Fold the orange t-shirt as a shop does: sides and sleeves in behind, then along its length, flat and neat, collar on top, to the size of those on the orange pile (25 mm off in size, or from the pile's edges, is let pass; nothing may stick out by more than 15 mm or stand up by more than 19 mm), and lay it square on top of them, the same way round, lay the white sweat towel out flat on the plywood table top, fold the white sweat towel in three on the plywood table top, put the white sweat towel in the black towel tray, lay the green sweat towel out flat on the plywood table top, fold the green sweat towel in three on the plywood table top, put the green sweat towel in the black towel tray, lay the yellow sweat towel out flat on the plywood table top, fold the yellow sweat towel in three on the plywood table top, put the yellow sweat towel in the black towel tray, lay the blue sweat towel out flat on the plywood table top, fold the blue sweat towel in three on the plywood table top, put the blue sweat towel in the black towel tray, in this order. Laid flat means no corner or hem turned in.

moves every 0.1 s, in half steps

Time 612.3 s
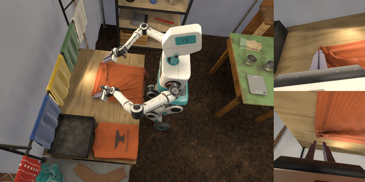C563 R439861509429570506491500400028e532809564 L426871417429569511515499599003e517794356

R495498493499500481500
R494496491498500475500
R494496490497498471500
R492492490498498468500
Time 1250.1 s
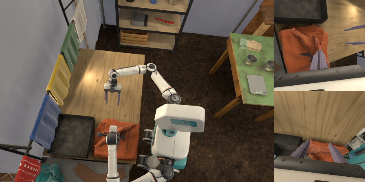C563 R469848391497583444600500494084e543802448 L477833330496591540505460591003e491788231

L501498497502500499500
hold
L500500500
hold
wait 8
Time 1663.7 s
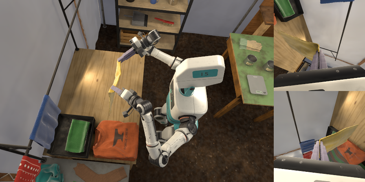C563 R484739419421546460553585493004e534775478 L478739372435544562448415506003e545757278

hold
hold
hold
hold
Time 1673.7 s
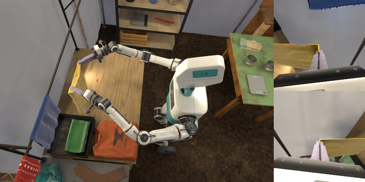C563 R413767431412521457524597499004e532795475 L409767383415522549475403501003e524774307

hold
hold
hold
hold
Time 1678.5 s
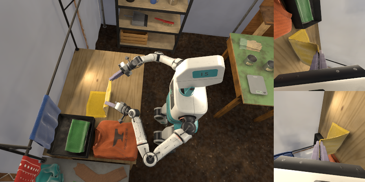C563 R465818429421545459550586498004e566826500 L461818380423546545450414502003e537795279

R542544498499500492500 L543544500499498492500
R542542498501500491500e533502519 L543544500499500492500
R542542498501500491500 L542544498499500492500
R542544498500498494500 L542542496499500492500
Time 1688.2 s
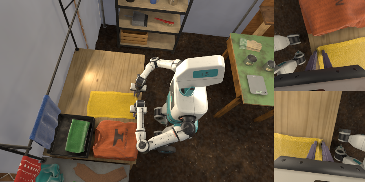C563 R518876426492600500599508492019e558832488 L518876377493600500401493508020e529809302

L494504500
R496504501500500500497 L496504500500500500497
R494504500 L494504500
R494504500501500497497 L496504500499498498497
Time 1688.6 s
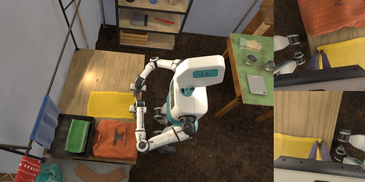C563 R517876426492600500599508492013e558832488 L518876377493600500401493508014e529809302

R494506500 L494506500
R494506502500500500497 L496506500500500500497
R494506502 L496506500
R496506501500500500497 L496506500500500500497
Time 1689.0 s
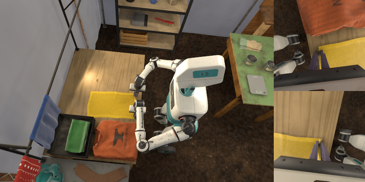C563 R517876426492600501599508493007e557831488 L517876377492600500401492508007e529809302

Le498494501
L499506498499500498497
hold
R498506501499502498497
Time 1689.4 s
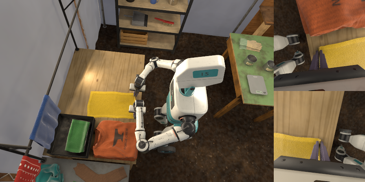C563 R517876426492600501599508493005e557831488 L517876377493600500401493508005e528808302

hold
hold
L500506500500500500506
hold
R499506503500500500506
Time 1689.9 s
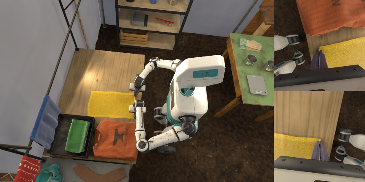C563 R516876426493600500599507492005e557831488 L517876377492600500401492508005e528808302

hold
hold
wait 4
R498498501501500497500 L499496498501500497500
R496488501500500496500 L497488499500500496500
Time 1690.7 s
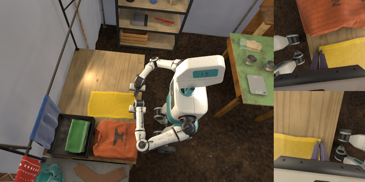C563 R516875426493600501599507492005e557831488 L517875377493600501401493508005e528808302

R494478502500500494500e481478501 L496478500500500494500
R494472502500500494500e474464506 L494470500500500494500
R494468500500500494500e473460507 L493468499500498494500
R494466500501500493500e474460504 L494466500499498492500
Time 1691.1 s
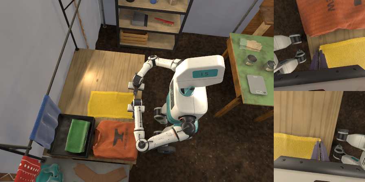C563 R515870426497600500600503492005e552825488 L515870377497600501400497507005e527805302

R494464500501500491500e473456502 L494466500499500492500
R494466500498498490500e475456503 L492466501499500492500
R491468499499500492500e478458505 L492468501499500492500
R489470500499500492500e479460502 L491470499499500492500
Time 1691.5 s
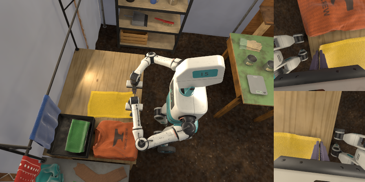C563 R514862426504600500600496492005e547816489 L514862377504600500400504507005e526802304

R491474499500500494500e486468502 L491474499500500494500
R494480500500500494500e488474498 L494480500500500494500
R496490501 L496490501
hold
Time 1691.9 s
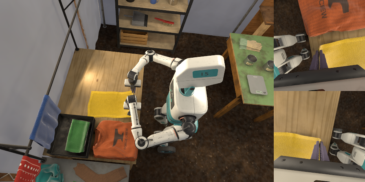C563 R512858426508600500599492493005e544810489 L512858377508600500401508507005e525799305

R500500500
hold
B501500500
B508500500
B521500500
B536500500
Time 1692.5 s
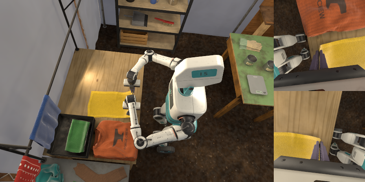C563 R509858427507600500599493493005e540810489 L509858377507600500401507507005e521799305

B549500500
B556500501
B559500501
B558500500
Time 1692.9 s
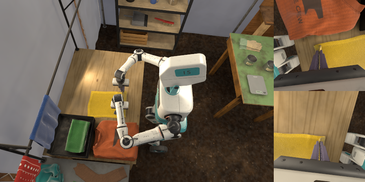C563 R485858427508600500599492493005e517810490 L485858378508600500401508507005e498799306

B553500500
B543500500
L502498499 B530500500
B515500500
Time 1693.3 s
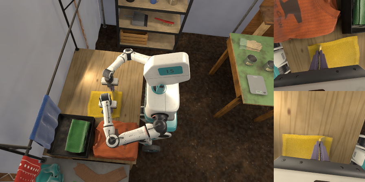C563 R465858428508600500599492493005e498810491 L465858379508600499401508507005e479799307

hold
hold
hold
hold
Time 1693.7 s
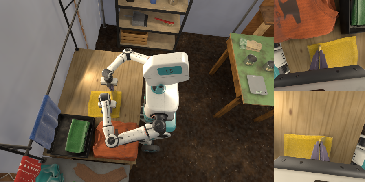C563 R465858428508600500599492493005e497810491 L465858379508600500401508507005e478799307

hold
hold
hold
R497506499499500496500 L496506500500500496500
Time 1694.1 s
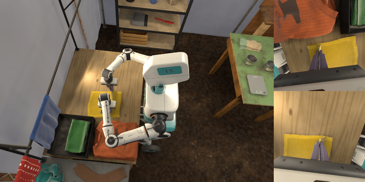C563 R465858428508600500599492493005e497810491 L465858379508600500401508507005e478799307

R496512500500500494500e495492498 L493514499500500494500
R494518500501500491500e492488497 L493518499499500492500
R493520499498500490500e493492494 L493522499500500489500
R493524499497500488500e495496493 L493524499499500487500
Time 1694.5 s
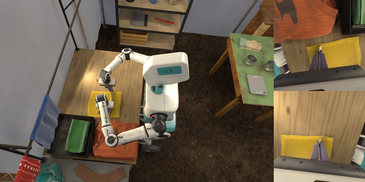C563 R463862428515599499599485493005e495809490 L463862379515599499401515507005e478801308

R496526500497500488500e495498493 L493526499499502487500
R497528499499500487500e492496490 L495528498498502490500
R500528500500500489500e492496490 L497528497498500490500
R500524500499500492500e496506491 L497526499498500490500
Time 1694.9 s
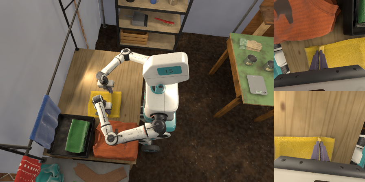C563 R463868428524597498597476493005e494808488 L462868378524597498403524507005e478804311

R500524500499500492500e498510490 L497524499501500491500
R500522500499500492500 L499522498500500494500
R502518499500500494500 L501518497500500494500
R502510499 L500510500
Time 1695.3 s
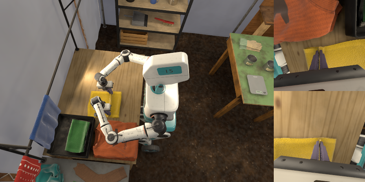C563 R463872428529596498596471493005e494810486 L462872378529596498405529507005e478806313

R500504500
hold
hold
R498500501501500497527 L500500500499500498527
R498498501 L497500499
